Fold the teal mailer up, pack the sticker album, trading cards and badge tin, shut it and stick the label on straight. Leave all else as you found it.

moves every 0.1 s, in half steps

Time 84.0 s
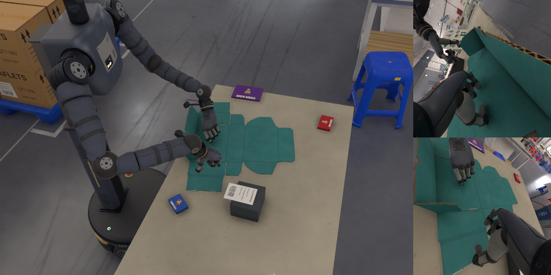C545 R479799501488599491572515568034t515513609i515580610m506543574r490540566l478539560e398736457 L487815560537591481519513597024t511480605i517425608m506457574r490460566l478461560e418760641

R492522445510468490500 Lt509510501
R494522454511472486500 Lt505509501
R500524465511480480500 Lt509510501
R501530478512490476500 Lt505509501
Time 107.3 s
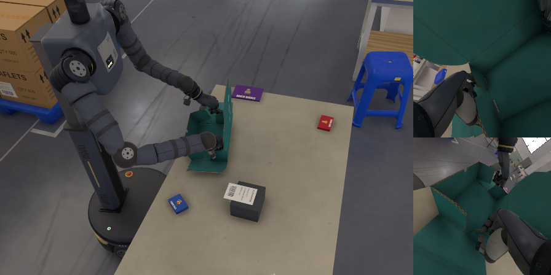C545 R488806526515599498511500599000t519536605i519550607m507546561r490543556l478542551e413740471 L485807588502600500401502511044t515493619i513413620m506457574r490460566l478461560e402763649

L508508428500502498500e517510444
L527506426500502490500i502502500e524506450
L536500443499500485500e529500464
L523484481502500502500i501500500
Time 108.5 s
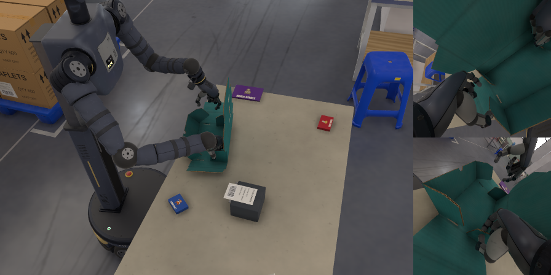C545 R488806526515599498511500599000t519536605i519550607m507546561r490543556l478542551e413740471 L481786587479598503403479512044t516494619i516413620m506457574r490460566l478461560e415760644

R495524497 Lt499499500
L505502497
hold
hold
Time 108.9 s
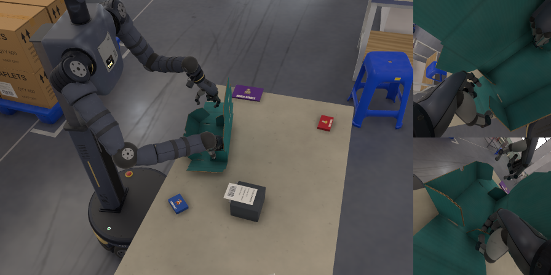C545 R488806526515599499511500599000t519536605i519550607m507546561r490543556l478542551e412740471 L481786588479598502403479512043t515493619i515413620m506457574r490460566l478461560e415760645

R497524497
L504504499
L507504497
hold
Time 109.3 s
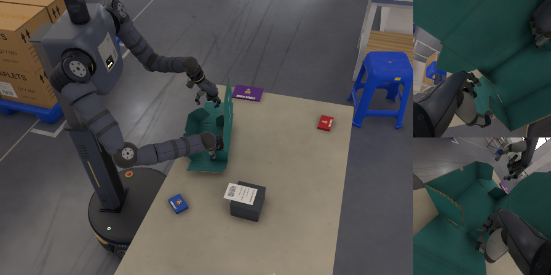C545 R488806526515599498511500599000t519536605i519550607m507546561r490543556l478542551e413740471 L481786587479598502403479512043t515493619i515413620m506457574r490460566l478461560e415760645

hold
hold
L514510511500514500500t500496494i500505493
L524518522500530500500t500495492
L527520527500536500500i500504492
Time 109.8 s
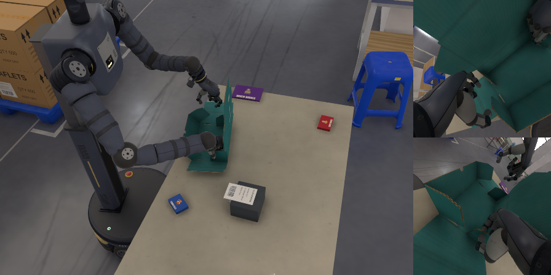C545 R488806526515599498511500599000t519536605i519550607m507546561r490543556l478542551e413740471 L483788590480598505405479522037t515489615i515418615m506457574r490460566l478461560e416759648

L527522525500536500500t500497500i500502500
L527522525500536500500t501491499i501509498m500500498r500499498l501500498
L527520525500536500500t500498500i500502500m501500500r500499500l501500500
L525520524500536500500t501495498i501506497m500500498r500500498l500500499
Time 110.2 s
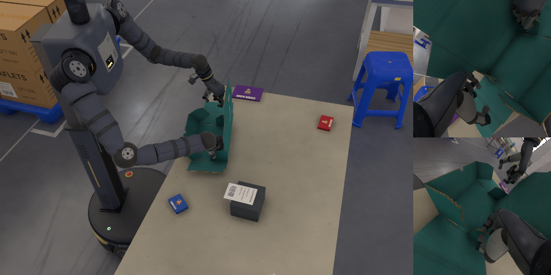C545 R488806526515599498511500599000t519536605i519550607m507546561r490543556l478542551e413740471 L488791595482598509413479545028t515483613i516424612m506457573r490460565l479461559e419755655

L525520524500534500500t501493498i501507497m500500497r500500497l500500497
L525520524500534500500l501500497
L525520526500536500500t499506498i499493500m500500502r500500502l500500501
L520522531498536500500t499509499r500500502l500500502
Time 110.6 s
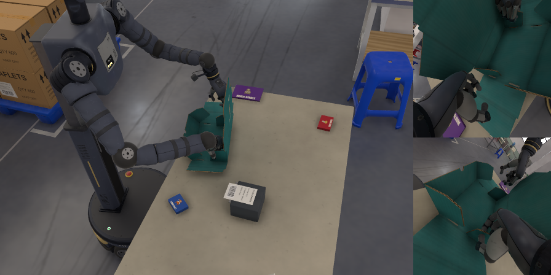C545 R488806526515599498511500599000t519536605i519550607m507546561r490543556l478542551e413740471 L493796602485598515430479568020t516478610i516429609m506457571r490460563l479461557e423751660

L514520538495534497500r500500502
L508520547491534496500r500500502l500500501
L504518552487532493500
L502518554487532493500r500500501
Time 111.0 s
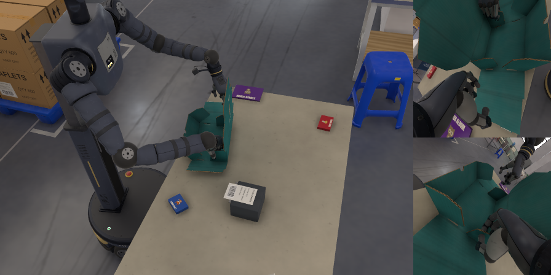C545 R488806526515599498511500599000t519536605i519550607m507546561r490543556l478542551e413740471 L495800611492599511449486585033t515486610i515420610m506457574r490460566l478461559e421747668

L502518552487532493500
L503522542485524486500
L502524529482514479500
L500526516481506475500
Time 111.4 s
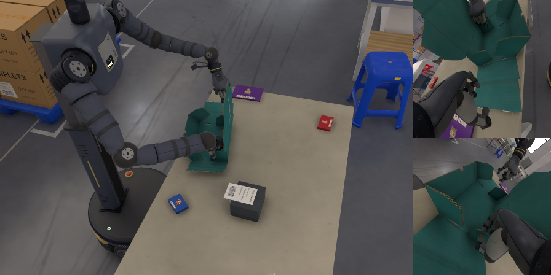C545 R488806526515599498511500599000t519536605i519550607m507546561r490543556l478542551e413740471 L495804620504600500464501593033t515486610i515420610m506457574r490460566l478461559e416746674

L502528509479500475500
L503532505481498475500
L503534505485498478500
L502536502491498488500
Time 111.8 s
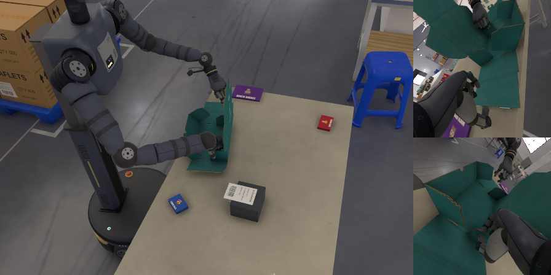C545 R488806526515599498511500599000t519536605i519550607m507546561r490543556l478542551e413740471 L496810621522597486466521592033t515486610i515420610m506457574r490460566l478461559e407750673

L501536496
L502524490
L502510484
L500508482
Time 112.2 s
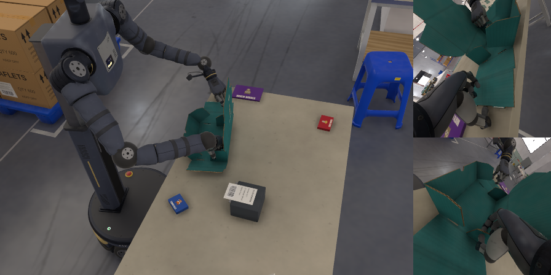C545 R488806526515599498511500599000t519536605i519550607m507546561r490543556l478542551e413740471 L496814620524596485465523591033t514486609i515420610m506457574r490460566l478461559e406752671

L500506484498502500500
L498494489487502495500t502501501
L497482493473502492500
L499472496467506492500
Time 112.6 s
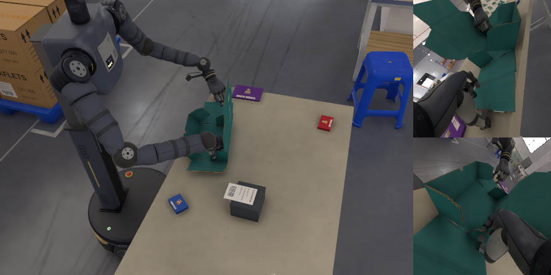C545 R488806526515599498511500599000t519536605i519550607m507546561r490543556l478542551e413740471 L496812619527593476467532589035t514488610i515420610m506457574r490460566l478461559e404753670

L497466493467510492500t503499499
L498466491466514494500
L496466489468518497500t503498499
L495464485469524499500
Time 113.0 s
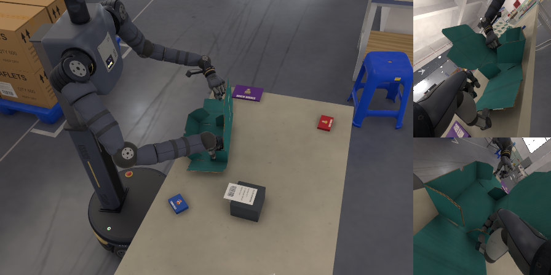C545 R488806526515599498511500599000t519536605i519550607m507546561r490543556l478542551e413740471 L495805618529585455476551582035t515488610i515420610m506457574r490460566l478461559e405755667

L496462483473526502500
L495462478477528503500t502498499
L493464476478530505500
L494466472482534506500t502498500
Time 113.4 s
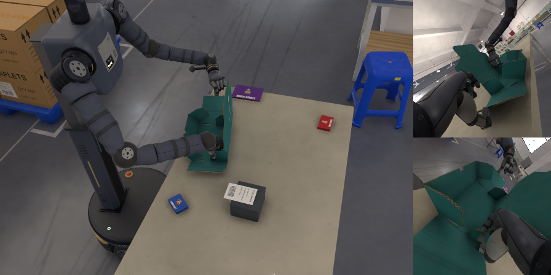C545 R488806526515599498511500599000t519536605i519550607m507546561r490543556l478542551e412740471 L493795615516574434492567574033t515486608i515420610m506457574r490460566l478461559e413753665

L495466468486536507500
L491462457494534509500
L490458444500532508500
L491458434507524506500t501500501e522492493
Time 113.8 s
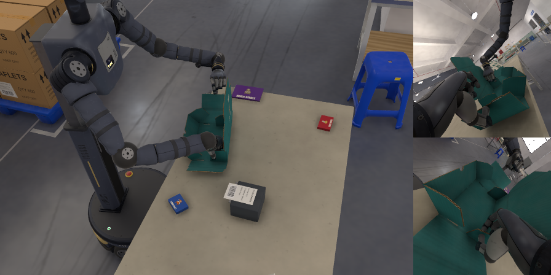C545 R488806526515599498511500599000t519536605i519550607m507546561r490543556l478542551e412740471 L490788608498570429505571570033t516486609i515420610m506457574r490460566l478461559e423751661

L493460431510512502500e506496499
L492468428515504499500
L493476424521500499500t499499500
L494488421525500498500
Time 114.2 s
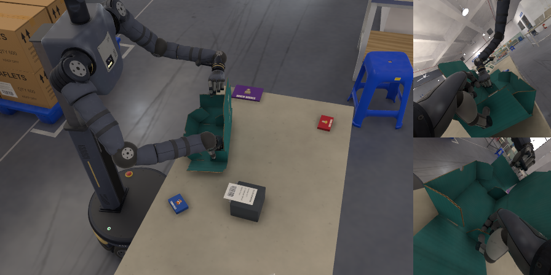C545 R488806526515599498511500599000t519536605i519550607m507546561r490543556l478542551e413740471 L487780591492578438510562578033t517487609i515420610m506457574r490460566l478461559e423750661

L494496419527500498500
L494506419528500496500t499500500
L496510429528500496500
L501498480
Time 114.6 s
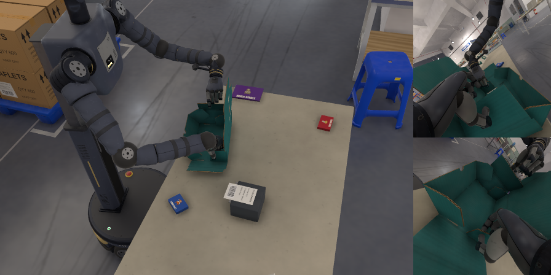C545 R488806526515599498511500599000t519536605i519550607m507546561r490543556l478542551e413740471 L485780576494590456512544589033t516486609i515420610m506457574r490460566l478461559e427750656

L508478535502500500500
L512464573
L513460579502500500500
L511474550
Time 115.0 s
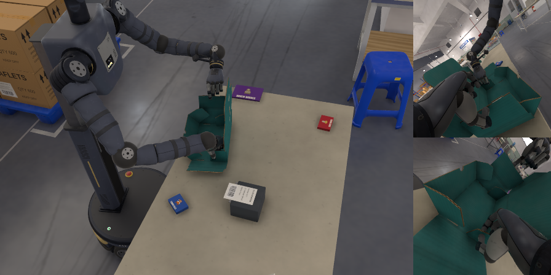C545 R488806526515599498511500599000t519536605i519550607m507546561r490543556l478542551e413740471 L487775585495590457512543589033t516487609i515420610m506457574r490460566l478461559e427747664

L507492516
hold
hold
L504502499t500501501i500497501m500500501
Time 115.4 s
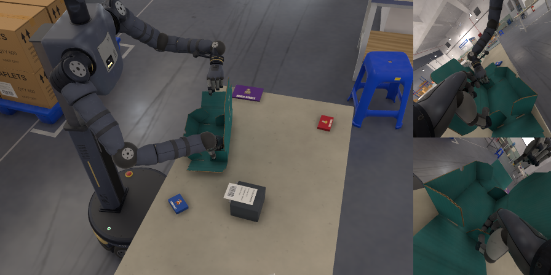C545 R488806526515599498511500599000t519536605i519550607m507546561r490543556l478542551e413740471 L487772589495591458512542590033t515486609i515420610m506457574r490460566l478461559e427746665

Lt500510508i500487504m499496513r500501505l501500502
Lt501525510i502472503m498473535r498491529l501502514
Lt500539503i504461498m498435538r496456548l497481540
Lt499540490i506466494m499421521r496419535l492439539
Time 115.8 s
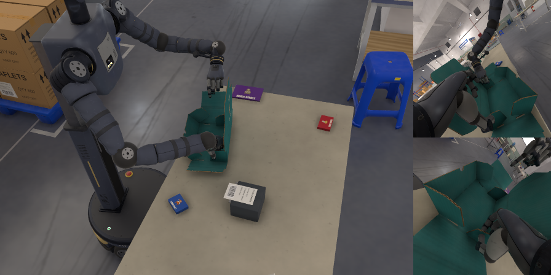C545 R488806526515599498511500599000t519536605i519550607m507546561r490543556l478542551e413740471 L487772590494591458512542590065t516502619i516400615m505445599r490458584l479463568e427746665

Lm500442502r496426513l488416511
Lt499513490i502490496m500473494r502449491l493435489
Lm500489495l499471482
Lr502490494l501491491
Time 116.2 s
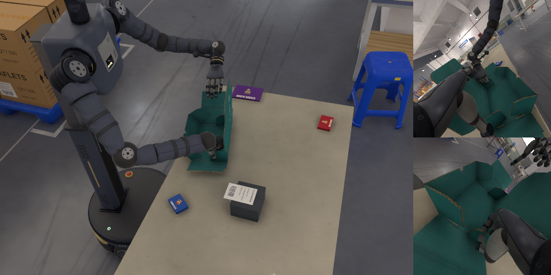C545 R488806526515599498511500599000t519536605i519550607m507546561r490543556l478542551e413740471 L487772590495591458512542590096t515536607i521371608m504374611r486375608l468381591e427746665

L502496498500492500500l500495494
L500486498502476500500m500499499
L495482495504466501500
L488486491502462500500
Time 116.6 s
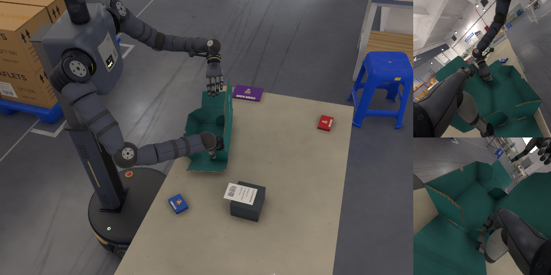C545 R488806526515599498511500599000t519536605i519550607m507546561r490543556l478542551e413740471 L487769589501591459499541591096t515536606i521370607m504369608r487369604l469375584e422746669

L483492486502462500500
L481494483502464500500
L481498483502464500500
L479500483504464501500
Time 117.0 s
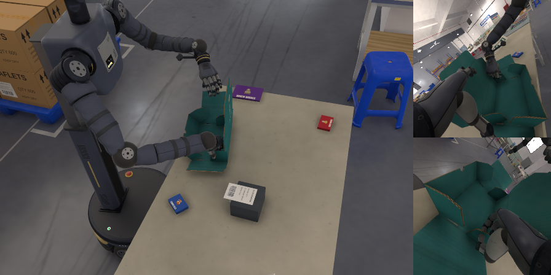C545 R488806526515599498511500599000t519536605i519550607m507546561r490543556l478542551e413740471 L482768587512592462473539588096t515536606i521370607m504369608r487369604l469375584e412748673

L479500483504462501500
L480500481502462502500
L480502481502464502500
L482504481502464500500
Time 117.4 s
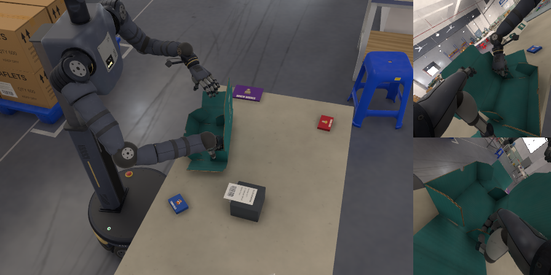C545 R488806526515599498511500599000t519536605i519550607m507546561r490543556l478542551e413740471 L478768584519593467452538579096t515536606i521370607m504369608r487369604l469375584e402753671

L482506481504462501500
L481506483503462503500
L483508484503462503500
L485512484503462503500
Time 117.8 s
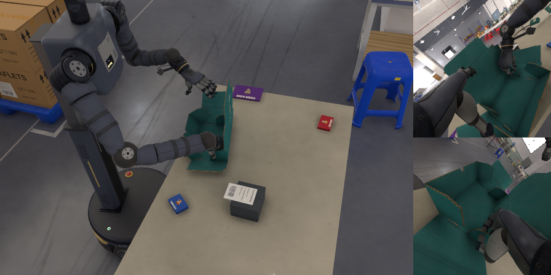C545 R488806526515599498511500599000t519536605i519550607m507546561r490543556l478542551e413740471 L473769580527593476429536561096t515536606i521370607m504369608r487369604l469375584e390762657

L487516487503464503500
L489518487503464503500e446516432
L491522488503464503500e462508452
L492524490502462500500e475506467
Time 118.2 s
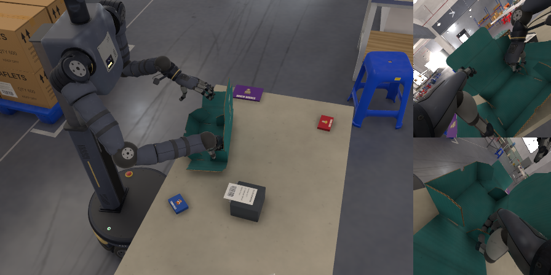C545 R488806526515599498511500599000t519536605i519550607m507546561r490543556l478542551e413740471 L470772578530594485414533539096t515536606i521370607m504369608r487369604l469375584e378765642

L495526493502462500500e485504474
L499526494502464502500e496504474
L501526494502464502500e505502477
L503528495501462504500e513504478
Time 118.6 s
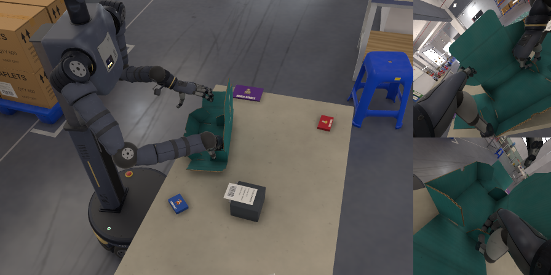C545 R488806526515599498511500599000t519536605i519550607m507546561r490543556l478542551e413740471 L468777577531595494406532514096t515536606i521370607m504369608r487369604l469375584e377766637

L505528497501462504500e521504480
L505526497501464504500e527504482
L505526497502464502500e531504482
L505528497502464502500e537504482
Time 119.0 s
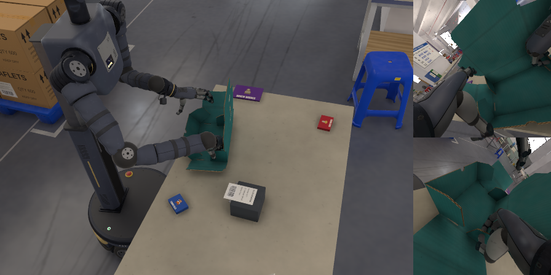C545 R488806526515599498511500599000t519536605i519550607m507546561r490543556l478542551e413740471 L468783577530595503405530488096t515536606i521370607m504369608r487369604l469375584e382767633

L505528497499464504500e538502478
L505528497499464504500e526502467
L504538499499472504500e509500471
L503556497502486502500e514500501
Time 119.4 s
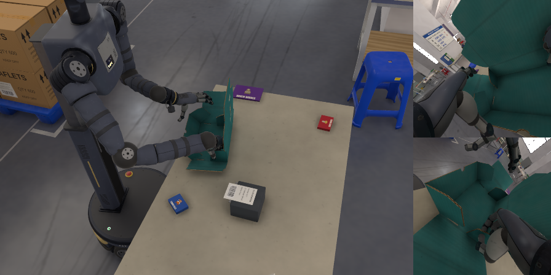C545 R488806526515599498511500599000t519536605i519550607m507546561r490543556l478542551e413740471 L468789577526596510411528464096t515536606i521370607m504369608r487369604l469375584e387767627

L509560498502496502500e525498518
L518548500499500504500e522500511
L531528497497502505500
L541512493496502509500
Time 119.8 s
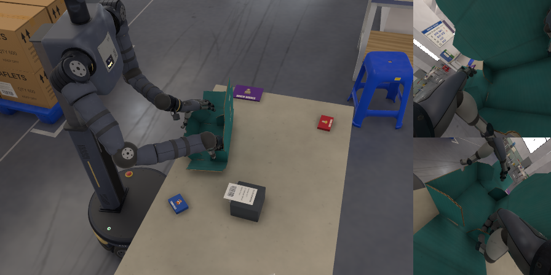C545 R488806526515599498511500599000t519536605i519550607m507546561r490543556l478542551e412740471 L470799577524596510411526463096t515536606i521370607m504369608r487369604l469375584e392767629

L547502490496500509500e540496487
L553502494498500508500t503500500e557492495
L546512496497500512500t504499501i500503502m500501500r500504504l501503503e551492500
L529524498494498517500t504496503i500505503m500502501e531494497
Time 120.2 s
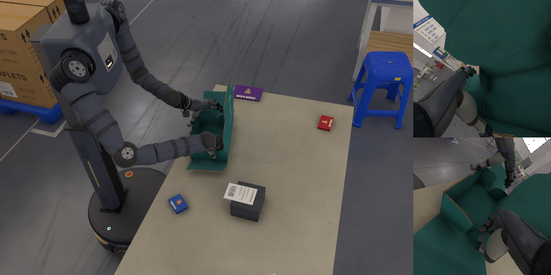C545 R488806526515599498511500599000t519536605i519550607m507546561r490543556l478542551e413740471 L480798575515599506409516463096t512537606i521370608m504370608r487370605l469376584e402766627

L514530503494498519500t503494504i500506503m500502501l501502503e518496502
L507532506494498517500t503494505i500504502e522496513
L505530507497498512500e518496519
Lt502496503r500504503l501503503
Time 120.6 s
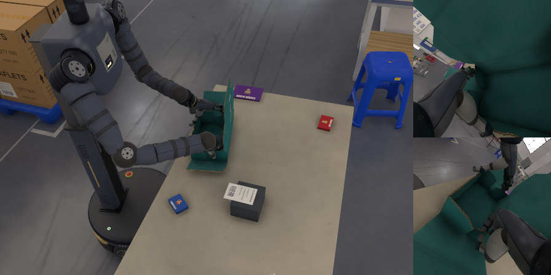C545 R488806526515599499511500599000t519536605i519550607m506546561r490543556l478542551e413740472 L481800574504600500408503462096t513535607i520371607m504371609r487373608l470378587e407765628

Li500505504
Li500505504
Lt502496503
hold
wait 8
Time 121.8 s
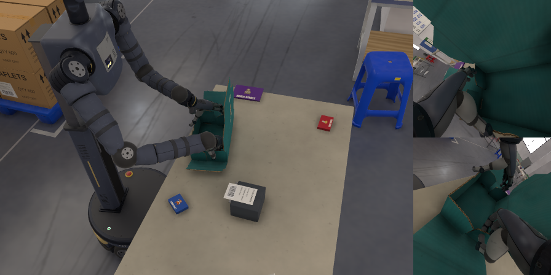C545 R488806526515599499511500599000t519536605i519550607m506546561r490543556l478542551e413740472 L481800574504600500408504462096t513535607i521371607m504371609r487377611l471381590e407765629

hold
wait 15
R502514498500500502500
R506504499500502500500t501516491i503487490
R508502500t500505497i501495497m500500501
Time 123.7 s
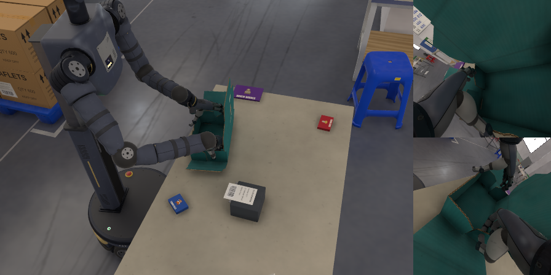C545 R488805526515599498511500599000t519536606i519550607m507546561r490543556l478542551e413740471 L481800575504600500408504462096t513536607i520370607m504371609r487377611l471381590e407765629

Rt500499500i500501500m500501500 L503526505501500506500
Rt500497500i500502500
Rt500496500i500503500
Rt500495501i499504500
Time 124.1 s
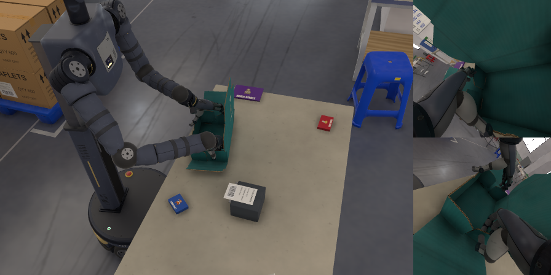C545 R489805526515599498512500599001t519533606i519552607m507546562r490543556l478542551e413740471 L481800575503600500408503462096t514536606i519369606m504371609r487377611l471381590e408765629

Rt499490501i498515500m500499505r500499502l500499504
Rt499493501m500497508r500498506l500499503
R504504501t499497500m500498506r500499504l501498506
Rm500499510l500499503
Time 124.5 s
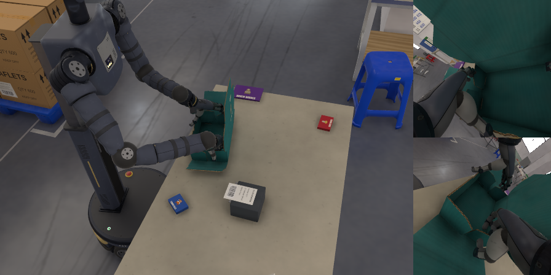C545 R489805526516599499512500599015t518525607i517566607m507544566r490541561l478540555e413740471 L481800575503600500408503462096t514536607i519369606m504371609r487377611l471381590e408764629

Rm499500509r500500502l500500503
Rl500500502
Rm499501507r500500502
Rm500500506r500500502
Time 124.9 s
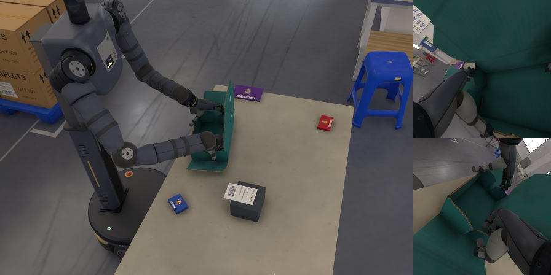C545 R489805526515599498512500599014t518526606i517567607m506544574r490541563l478540558e413740471 L481800575503600500408503461096t514536606i519369606m504371609r487377611l471381590e408765629

R504500499r500500502l501500501
R504476499r500500502
R503450497t499496500i499504500m500500503
R488440483t499493501i499507500m500500498r500499501
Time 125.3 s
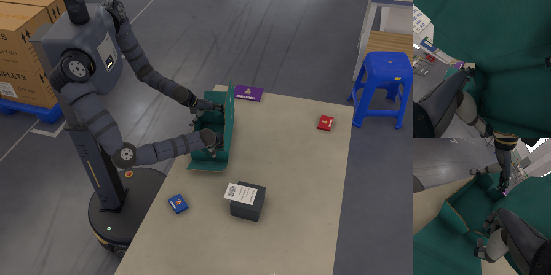C545 R489799526515599498512500599015t517526606i517568607m506544579r490541565l479540559e412738469 L481800575503600500408503461096t514536606i519369606m504371609r487377611l471381590e408765629

R467444464m500501496r500499501e470470444
R454448450t499496500
R450452448m500500497
R469472466
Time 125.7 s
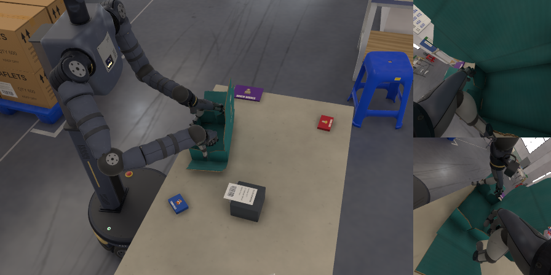C545 R479787516516599498512500599025t516519607i516574607m506544575r490540566l479540559e403731456 L481800575503600500408503461096t514536607i519369606m504371609r487377611l471381590e408764629

hold
R506504501
L501526504
hold
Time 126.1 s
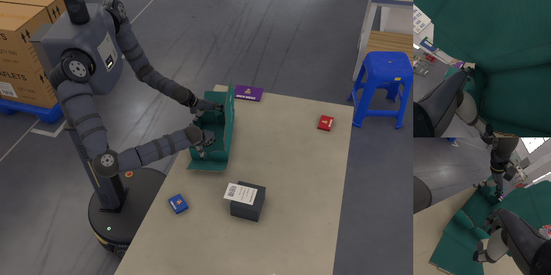C545 R477786515515599498512500599025t516519607i516574607m506544575r490540566l479540559e402731455 L481800575503600500408503462096t514536606i519369606m504371609r487377611l471381590e408764629

hold
R504502501
R504500501
hold
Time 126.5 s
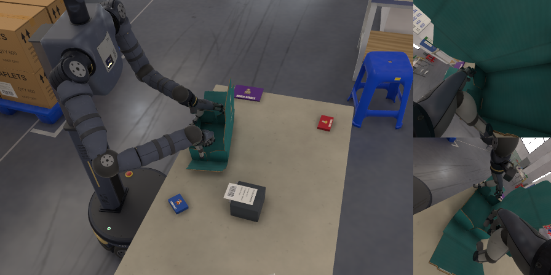C545 R477786515515599498512500599025t516519607i516574607m506544575r490540566l479540559e402730455 L481800575503600500408503462096t514536606i519369606m504371609r487377611l471381590e408764629

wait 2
Rt500500501i500501502
Rt501495508i500508510m500500511r500499505l500499501
Rt502485516i501519517m499509532r499501525l501497515
Rt500475515i503525514m498538546r496527551l499509538
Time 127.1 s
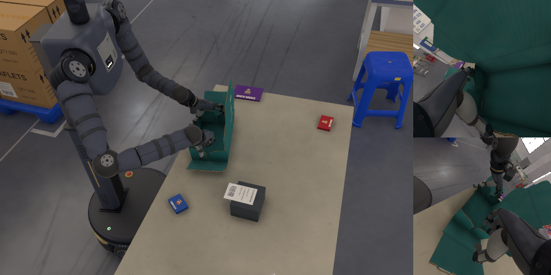C545 R477786515515599498512500599035t517514615i516584618m506544587r490538573l479538562e402730455 L481800575503600500408503462096t514536606i519369606m504371609r487377611l471381590e408764629

Rt498475509i504519507m498560538r496561549l493541547
Rt500484502i504509501m499553519r498561529l491562530
Rt499493500i502505499m500525503r501536507l494552507
Rt499497499i501503499m500510499r501514498l499527495
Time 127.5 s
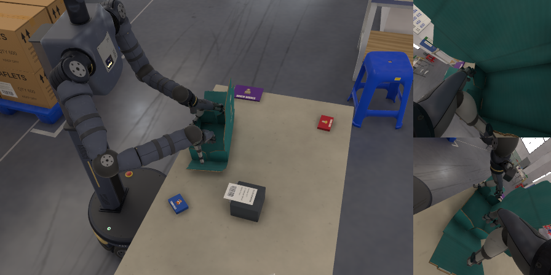C545 R477786515515599498512500599096t517489624i521603625m504603626r487599623l471593608e402730455 L481800575503600500408503462096t514536606i519369606m504371609r487377611l471381590e408764629

Rr500508499l501511495
Rr500507499
Rl500504498
hold
hold
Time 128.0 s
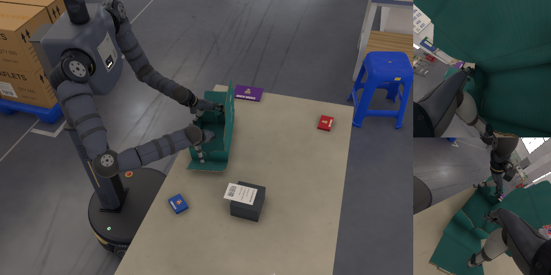C545 R477786515515599498512500599096t515488623i521606624m504606625r488607622l472604602e402730455 L481800575503600500408503462096t514536606i519369606m504371609r487377611l471381590e408764629

hold
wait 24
R495506458509500504500
R485512414519500506500
R482514391523502507500
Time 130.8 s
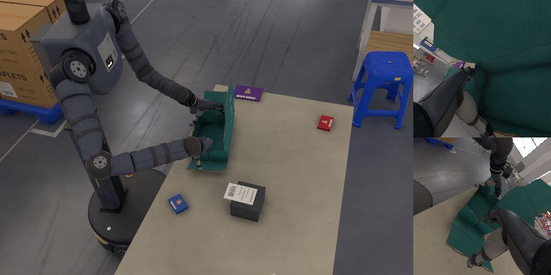C545 R475786506513599505512493599096t515488623i521606624m504606625r488607622l472604602e397729452 L481800575503600500408503461096t514536606i519369606m503371609r487377611l471381590e408764629

R481514393523502507500
R483514397522500509500
R484514402522500509500
R486518409521502509500
